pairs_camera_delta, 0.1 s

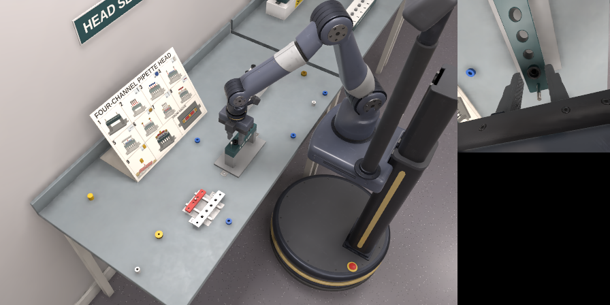R 24 -50 1461, -1 60 80, 84 44 -33, 34. Base. Camera 1262, 1 -61 -79

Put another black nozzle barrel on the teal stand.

position x=+3 y=-35 z=+5 rotation rx=+0.0 ry=-0.2 rz=+0.2 grip=+1 | base forward=+0 left=+0 turn_left=+0.0
